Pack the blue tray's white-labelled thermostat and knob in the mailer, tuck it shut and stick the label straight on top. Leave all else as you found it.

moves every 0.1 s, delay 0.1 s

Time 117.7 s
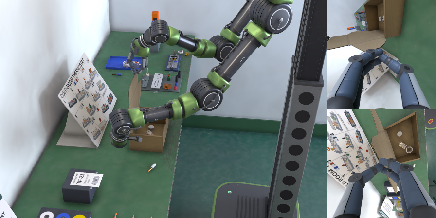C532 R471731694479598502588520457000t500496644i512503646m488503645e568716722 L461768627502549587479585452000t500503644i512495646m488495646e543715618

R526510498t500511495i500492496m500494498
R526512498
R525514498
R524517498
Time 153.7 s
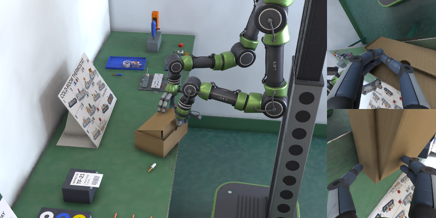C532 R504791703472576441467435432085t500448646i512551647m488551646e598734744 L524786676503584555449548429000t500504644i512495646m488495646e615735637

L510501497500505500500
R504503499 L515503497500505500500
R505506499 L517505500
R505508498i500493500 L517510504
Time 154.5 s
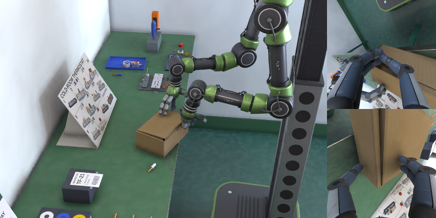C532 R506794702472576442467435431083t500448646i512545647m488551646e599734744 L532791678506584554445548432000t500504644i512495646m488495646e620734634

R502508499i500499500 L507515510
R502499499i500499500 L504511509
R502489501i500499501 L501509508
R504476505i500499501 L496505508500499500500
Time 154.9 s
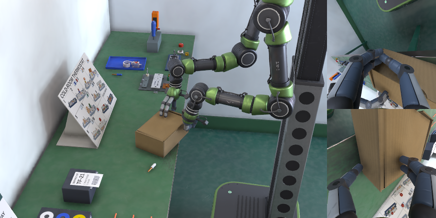C532 R506795702472576441467435432084t500448646i512547646m488551646e600734744 L534796681506584554445548432000t500504644i512495646m488495646e621734633

R506465510i500502500 L493502509500498500500
R510460516i500503500 L490500511500496501500
R513460520i500504499 L489499513500494501500
R514464522 L487499516500492500500
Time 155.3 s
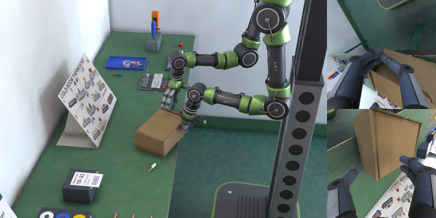C532 R508784705472577442467436431084t500448646i512548647m488551646e602735744 L531797684505584555447548430000t500504644i512495646m488495646e618735633

R514469521 L485499518500490500500
R511476517 L482499519500489500500
R508483513 L480500519500488500500
R506490508 L479499519500488500500
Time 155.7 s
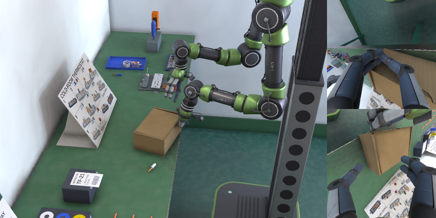C532 R512775712472576442467436431085t500448646i512551646m488551646e606735746 L526797690498584555455548425000t500504644i512495646m488495646e612736634

L479499518500488500500
L480499516500489500500
L481499515500490500500
L483499512500491501500
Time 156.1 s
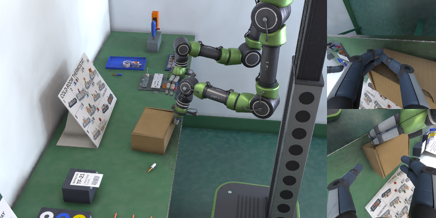C532 R513773713472576442467436431086t500448646i512551646m488551646e607736747 L518797696491584554466548420000t500504644i512495646m488495646e605736637

L487500509500493500500
L492499506500495500500
hold
L499499501
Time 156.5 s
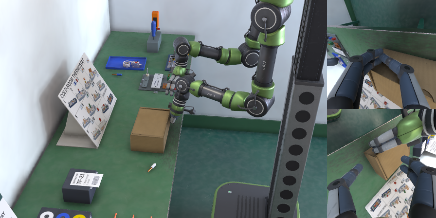C532 R513773713472576442467436431086t500448646i512551646m488551646e607736747 L514797699487584553472548417000t500504644i512495646m488495646e600737640

hold
hold
R496508498 L506496490
R491516495 L512493478
R488523492500499500500 L515489462502497501500
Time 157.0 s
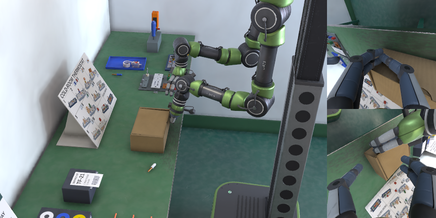C532 R512774713472576442467436431086t500448646i512551646m488551646e606736747 L514796698487584553472548417000t500504644i512495646m488495646e600737640

R487525491 L514486451504494501500
R487525491 L508483443506489502500
R486525491 L501482439508485503500
R486525492 L497482437509482503500
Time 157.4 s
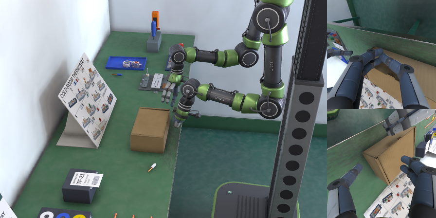C532 R508782710473576442467436431086t500448646i512551646m488551646e603735746 L518791682482581556478552417000t500504644i512495646m488495646e611736636

R488524493 L495482437509481503500
R492522495 L495482437509482503500
R498520498 L495482438509482503500
R501517500 L495483441509482503500
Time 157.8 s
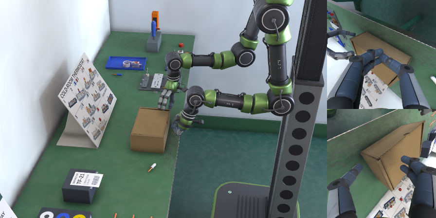C532 R504791708473576442467436431086t500448646i512551646m488551646e598734745 L516785661467574559493560421000t500504644i512495646m488495646e621734639

R502513500 L496484445508483503500
R502510500 L497487454507486502500
R501509500 L498489464505490502500
R501508500 L499493478503494501500
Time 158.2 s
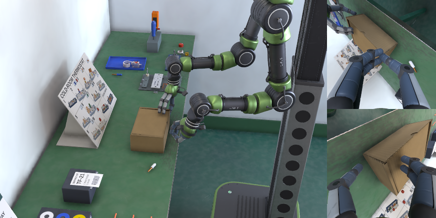C532 R504795707473576442467436431086t500448646i512551646m488551646e598734745 L514780643454567559505568427000t500504644i512495646m488495646e622734646

R501505500500499500500
R501493501
R501482501i500499501
R501480500
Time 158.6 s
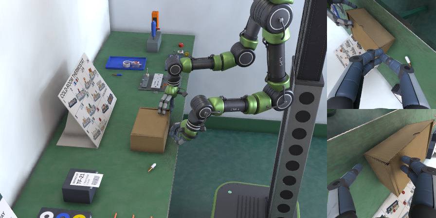C532 R504796708473576441468435431086t500448646i512551646m488551646e598734745 L513779639452565558508569428000t500504644i512495646m488495646e620734648

hold
hold
hold
hold
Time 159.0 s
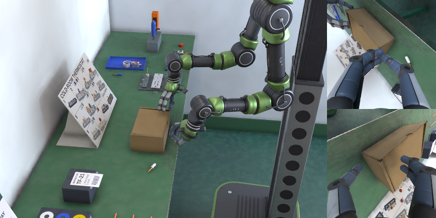C532 R504791707473577441468436430085t500448646i512550647m488551646e598734745 L513779639452566558508569428000t500504644i512495646m488495646e620734648

R501490501499504500500t500504500i500497500m500495500 L494500493502496501500
R500481501497508499500t500512500i500489500m500487500 L486500485504492501500t500503500i500497500m500498500
R499473503495513497500 L476501474507488502500t500511501i500490500m500490500
R498471505494516497500t500512500i500489500m500488500 L470500467508485502500t500517501i500485500m500486500
R496473508492518496500t500512500i500488500m500488500 L465501462509482503500t500515501m500487501
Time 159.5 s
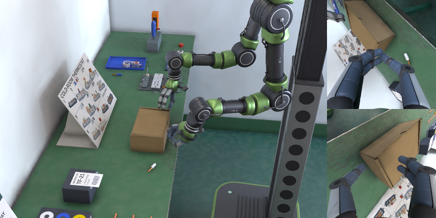C532 R504787708470575442462434435068t500457646i512543647m488541646e599734745 L509779635447563557512572432000t500506644i512493646m488493646e617735648

R494477511491520497500t500512500i500488500m500488500 L462501459510480503500
R493481514491521497500t500512500i500488500m500488500 L460501457511479503500
R492484515491521497500t500512500i500487500m500488500 L459501456511479503500
R491485514490521497500i500491500m500493500 L459500456511479503500
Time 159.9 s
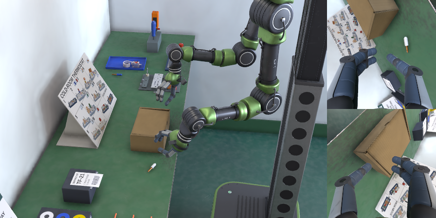C532 R502779711460571443447431451042t500470646i512530647m488529647e600734746 L497780622433555551523580444023t500521645i512481646m488481647e606736644

R490486513490521497500t500505499i500496499 L459500457511479504500
R490487511491522497500t500503500i500496500m500497500 L460500457511478503500
R490488508491521496500t500504499i500496499 L460501457510478503500
R490489504491521495500t500508497i500493498m500494498 L460501457510479503500
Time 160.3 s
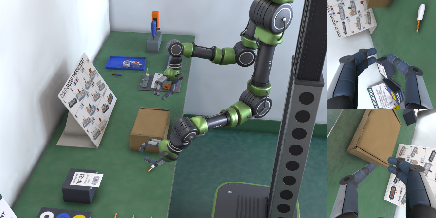C532 R498774715449567447435429473026t500478645i512522647m488521647e601734747 L482780607421546540531587462023t500521645i512480646m488481647e594736637

R490490502491521495500t500501500i500499500m500499500 L459501457511479504500
R489491498492521494500t500504499i500496499m500496499 L458501457511479504500
R489491495492521494500t500497502i500501501m500500501 L458503459511479503500
R488492491492521494500t500502500i500498500m500498500 L461512467509483502500
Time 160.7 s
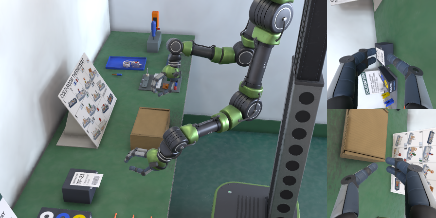C532 R494771716440566454427432497018t500483644i512518646m488518646e600734748 L468780592411538525534592481023t500521645i512480646m488481647e583735629

R488493488492521493500t500498501i500501501m500501501 L465521476506487502500
R488494486492521492500 L473525487503492501500
R488494484492521492500 L481524494
R488494483492521492500 L490516499501498500500
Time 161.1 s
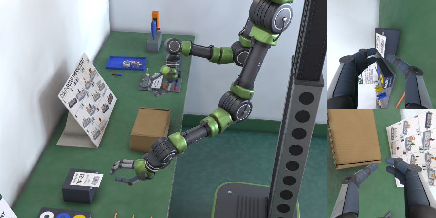C532 R489768713436567463424439521018t500482645i512517647m488518647e597734746 L456786582407534513534594495023t500521645i512480646m488481647e572731622

R488495483492521492500
R488494483491520492500
R488495483492520492500
R488494484492519493500
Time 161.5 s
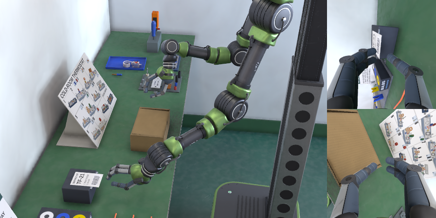C532 R485767707435571473426449545019t500482645i512518647m488518647e593732744 L453791581407534511534594496023t500521645i512480646m488481647e568729620

R489495486493517493500
R492496489494514495500
R494496492496510496500
R498498495497506498500
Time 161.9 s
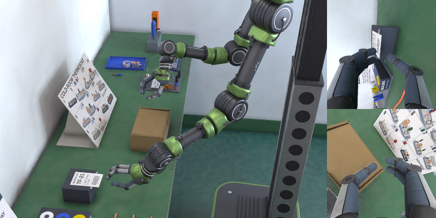C532 R481766702436574480434459563019t500482645i512518647m488518647e589731742 L453791581407534511534594496023t500521645i512480646m488481647e568729620

hold
hold
R501499501500500500500
hold
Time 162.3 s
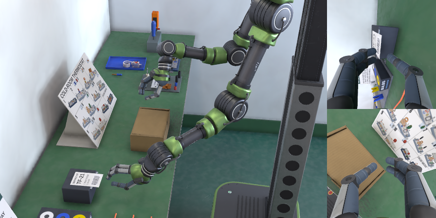C532 R480765701436575482436462567019t500482645i512518647m488518647e588731742 L453791581407534511534594496023t500521645i512480646m488481647e568729620

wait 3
L502498501
L502497501
hold
L501498501
hold
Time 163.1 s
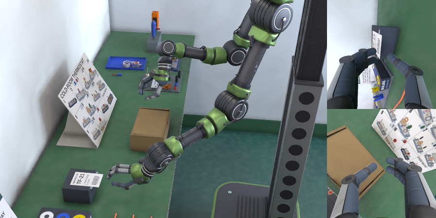C532 R480765701436575482436462567019t500482645i512518647m488518647e588730742 L453790581407534511534594496023t500521645i512480646m488481647e569729621

hold
L493503502
L485506503
L476507505
L474507505
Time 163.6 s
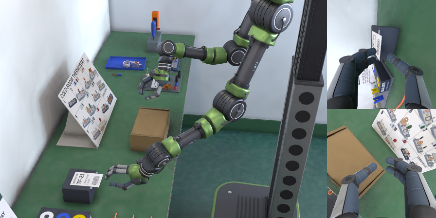C532 R480765701436575482436462567019t500482645i512518647m488518647e588730742 L450792582407534512534594496023t500521645i512480646m488481647e567728620

L475504504
L479501504
L486498503
hold
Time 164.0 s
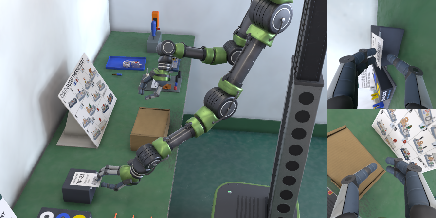C532 R480765701436575482436462567019t500482645i512518647m488518647e588730742 L441793583407534512534594496023t500521645i512480646m488481647e558723617

hold
hold
hold
Lt500496500i500503500m500505500
Lt500495500i500504500
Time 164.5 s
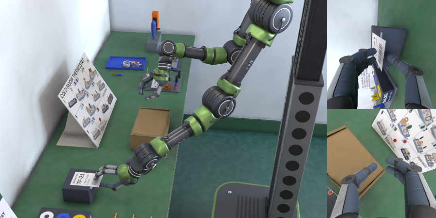C532 R480765701436575482436462567019t500482645i512518647m488518647e588730742 L440793583407534511534594496023t500521645i512480646m488481647e556722616

Lm500505500
Lt500495500i500504500m500506500
Lt500495500i500504500m500505500
Lt500495500i500504500m500506500
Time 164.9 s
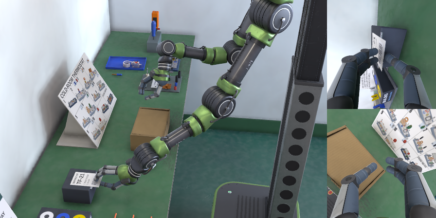C532 R480765701436575482436462567019t500482645i512518647m488518647e588730742 L440793583407534511534594496012t500515645i512485646m488487647e555722616

Lt500495500i500504500m500506500
Lt500495500i500504500m500506500
Lt500495500i500504500m500505499
Lt500495500i500504500m500501499
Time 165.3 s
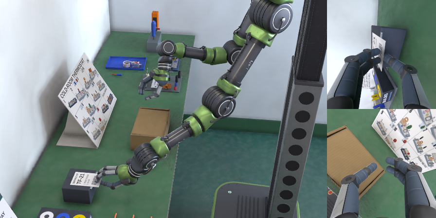C532 R480765701436575482436462567019t500482645i512518647m488518647e588730742 L440793583407534511534594496002t500510646i512489646m488492647e556722616

Li500504500m500501499
Lt500499499i500504500
Lt500497499i500501500m500504499
Lt500493497i500504498m500507497
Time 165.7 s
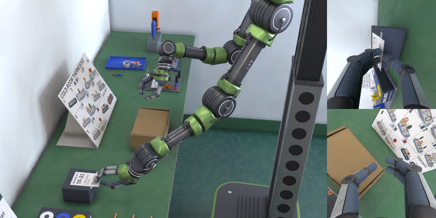C532 R480765701436575482436462567019t500482645i512518647m488518647e588730742 L440793583407534511534594496000t500508646i512492647m488491647e556722616

L501499501t500489495i500506497m500509496
Lt500488494i500507496m500510495
R501499500500501500500 L501498501m500510496
R501499500498503498500 L498488501
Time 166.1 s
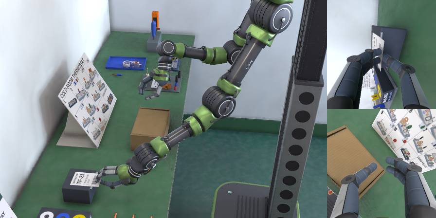C532 R480765701436575482436462567019t500482645i512518647m488518647e588730742 L440793583407534511534594496000t500506645i512492646m488492647e556722616

R501499500497505495500 L494476501
R501499501495508492500 L488461502t500491496
R500499502493510490500 L485449502
R500499501492513488500 L488439501i500507497
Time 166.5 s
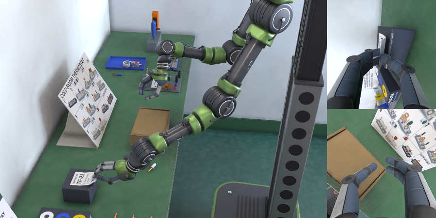C532 R480765701440578483439468572019t500482645i512518647m488518647e587730741 L438785583407534511534594496000t500505644i512492646m488493647e556723617

R500499501491514486500 L496437501
R500498500490515486500 L511451513
R501498501490515486500 L525469529500500502500
R501498501490515486500 L535485545
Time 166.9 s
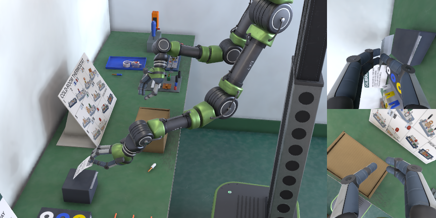C532 R479765701450585484448485584019t500482645i512518647m488518647e583729741 L437767585407535511534594496000t500505644i512492646m488493647e558724619

R501498502491514486500 L539492554
R500498501490514486500 L541495558500500502500
R500499501490514486500 L541496559500501502500
R500499501490515486500 L541497559500501503500
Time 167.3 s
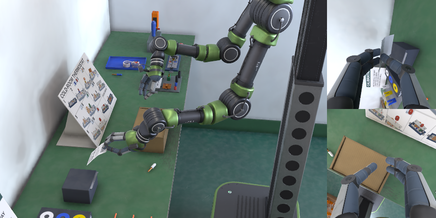C532 R480765701461590481461502592019t500482645i512518647m488518647e580727742 L449764602406533511533594496000t500505644i512492646m488493647e573732629

R500499501491515486500 L541497559
R500499501491515486500 L541497559
R500499501490515486500 L541496559501500502500
R500499501490515486500 L541496559501501502500
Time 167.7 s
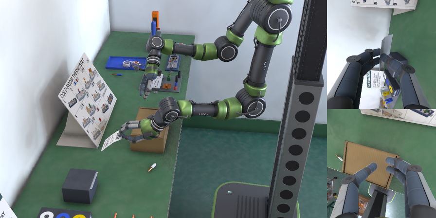C532 R480765701473594477480517596019t500482645i512518647m488518647e577726743 L462764622406531511531595496000t500505644i512492646m488493647e591736638

R500499502491514486500 L541497559501501502500
R500499501492513487500 L541497559500501502500
R501499501492512489500 L541497559500501502500
R501499501493510491500 L541497558500501503500
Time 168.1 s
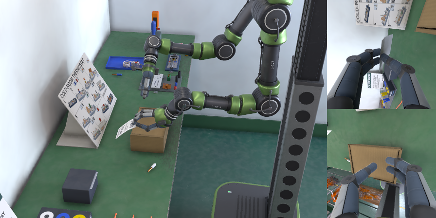C532 R479765701484594471499529596019t500482645i512518647m488518647e574724744 L475763642405529512529596497000t500505644i512492646m488493647e607736641

R501499501495508493500 L541497558
L540500559
R500499500499502498500 L537503559501501502500
L530511555
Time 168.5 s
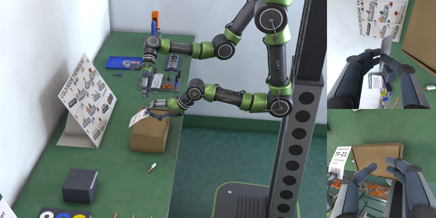C532 R480765701489594467509534594019t500482645i512518647m488518647e574724744 L488762661405527512527596496000t500505644i512492646m488493647e620734637

L523517549
L515520539
L509518530
L504513518
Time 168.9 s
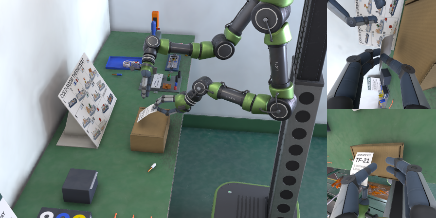C532 R479765701489594467510534594019t500482645i512518647m488518647e573724744 L495768677404526512526597497000t500505644i512492646m488493647e621734630

Lt500493497i500508497m500510496
hold
hold
hold
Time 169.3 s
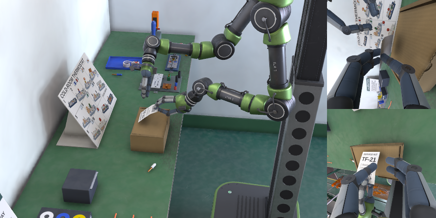C532 R479765701489594467510534594019t500482645i512518647m488518647e573724744 L496770680404526513526597497000t500506645i512492646m488494647e619734629

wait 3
L501500500
hold
hold
R501502491 L501509499500501500500
R499505480 L502518499500502500500
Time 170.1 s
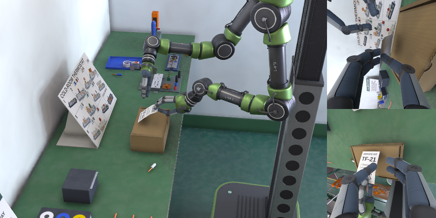C532 R479765701489594467510534594019t500482645i512518647m488518647e573724744 L496770680404526513526597497000t500506645i512492646m488494647e619734629

R498509468 L504523498499502497500
R496512461 L506522498499501494500
R496516459 L507518499498500488500
R496519461 L508515499497500484500
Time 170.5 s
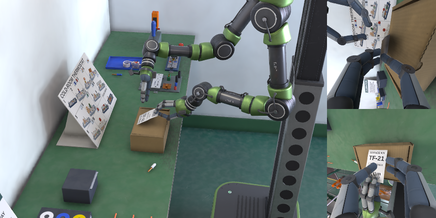C532 R479768693489594467510534594019t500482645i512518647m488518647e572723741 L496777679405528514528596496000t500506645i512492646m488494647e619734629

R497522469 L506511500497500481500
R498524477 L504508501497500480500
R499525485 L502505501498500485500
R500525491
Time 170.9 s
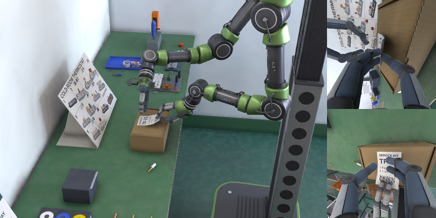C532 R477775681489594467509534594019t500481645i512518647m488518647e568720736 L498782679413547513546588493000t500506645i512492646m488494647e615735632

R501523496
R501518499
R501514500
R501510500
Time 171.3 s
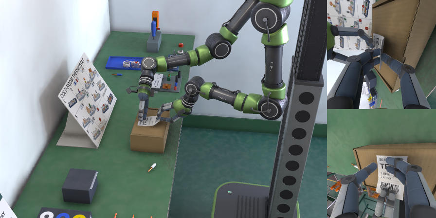C532 R477783679489594467510534594019t500481645i512518647m488518647e566718735 L498783679416553513553585492000t500506645i512492646m488494647e613735634

hold
hold
hold
hold
